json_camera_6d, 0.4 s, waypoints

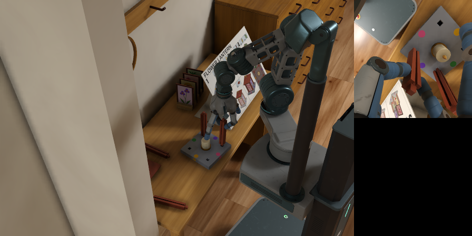R 189 23 1781, 6 71 70, -72 -46 53, 15, tips 0 -18 156, 100 0 155, 0 16 157, -99 0 155. Base. Camera 2224, -6 -71 -70
{"arm": {"position": [0.189, 0.023, 1.781], "rotation": [-0.695, 0.529, -0.486, -0.716, -0.457, 0.528], "gripper": 0.015, "thumb": [0.000, -0.018, 0.156], "index": [0.100, 0.000, 0.155], "middle": [0.000, 0.016, 0.157], "ring": [-0.099, 0.000, 0.155]}, "base": [0.000, 0.000, 0.000]}

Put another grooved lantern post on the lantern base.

{"arm": {"position": [0.191, 0.023, 1.784], "rotation": [-0.695, 0.529, -0.487, -0.717, -0.456, 0.528], "gripper": 0.001, "thumb": [0.000, -0.012, 0.154], "index": [0.097, 0.000, 0.156], "middle": [0.000, 0.005, 0.151], "ring": [-0.097, 0.000, 0.156]}, "base": [0.000, 0.000, 0.000]}
